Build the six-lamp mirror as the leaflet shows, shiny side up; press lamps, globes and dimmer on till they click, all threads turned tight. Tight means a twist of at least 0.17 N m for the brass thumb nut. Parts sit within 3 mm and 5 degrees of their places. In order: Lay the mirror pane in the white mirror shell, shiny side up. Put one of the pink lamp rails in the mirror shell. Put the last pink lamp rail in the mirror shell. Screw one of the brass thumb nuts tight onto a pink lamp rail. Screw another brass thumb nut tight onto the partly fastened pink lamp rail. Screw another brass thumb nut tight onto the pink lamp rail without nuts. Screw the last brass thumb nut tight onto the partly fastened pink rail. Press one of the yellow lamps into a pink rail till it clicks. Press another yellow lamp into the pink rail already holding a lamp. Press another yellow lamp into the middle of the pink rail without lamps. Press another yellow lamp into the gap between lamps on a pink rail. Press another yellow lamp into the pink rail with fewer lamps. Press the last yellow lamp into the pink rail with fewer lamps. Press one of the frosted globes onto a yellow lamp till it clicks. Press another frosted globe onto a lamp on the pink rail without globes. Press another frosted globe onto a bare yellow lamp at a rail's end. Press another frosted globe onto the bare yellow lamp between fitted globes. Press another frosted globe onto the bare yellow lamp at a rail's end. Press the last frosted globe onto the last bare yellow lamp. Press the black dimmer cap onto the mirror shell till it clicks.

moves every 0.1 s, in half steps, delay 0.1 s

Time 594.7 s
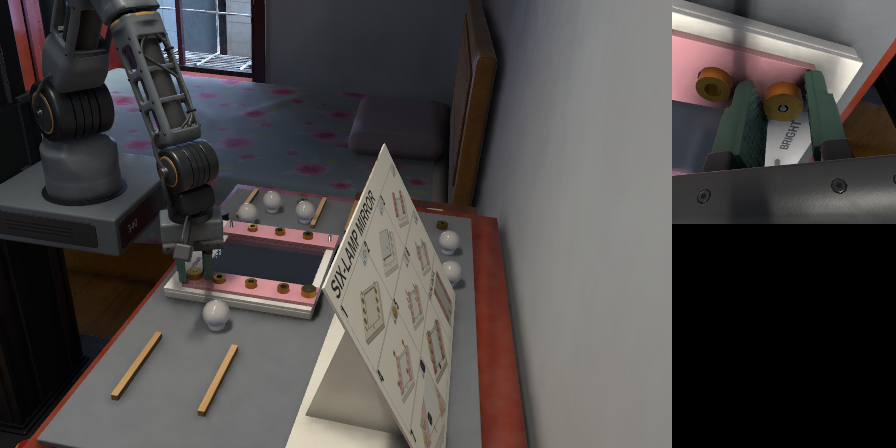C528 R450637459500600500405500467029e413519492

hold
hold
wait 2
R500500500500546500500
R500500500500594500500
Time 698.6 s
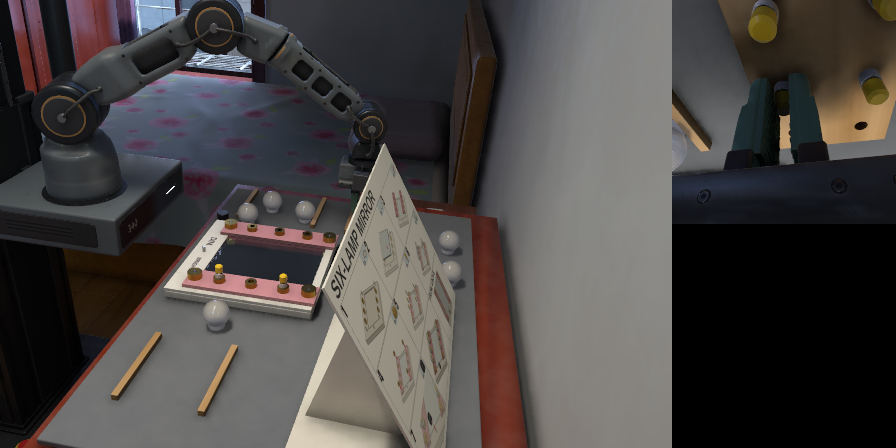C528 R522640532500600500598500483011e450547525

hold
R500478500
R495460497
R470460477
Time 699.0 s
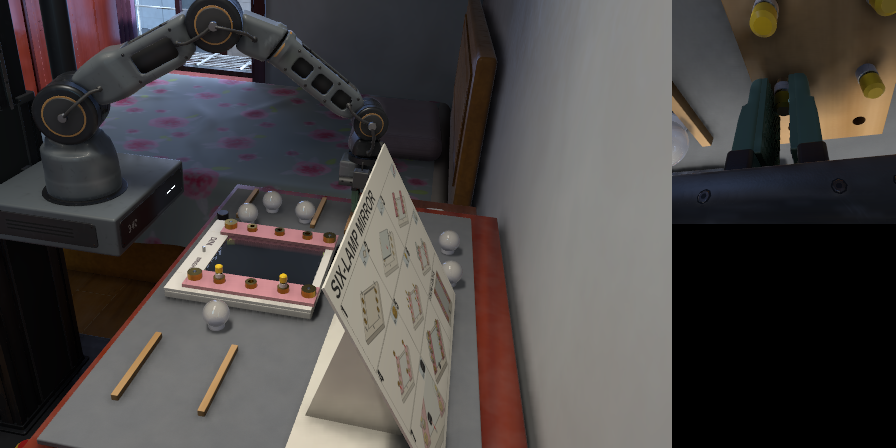C528 R521634532500600500599500483011e449544525

R444474454
R425476439
R416476434
R414476430
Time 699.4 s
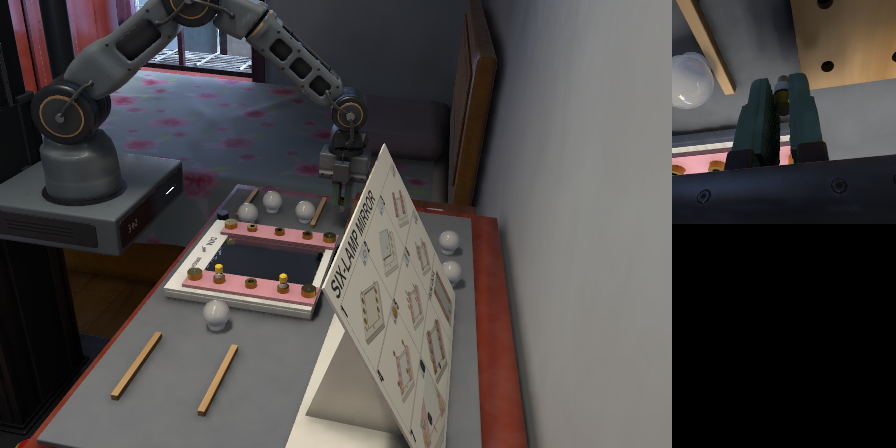C528 R508630521501600500598500483011e439531519

R414478430
R415478431
R419480436
R434486447
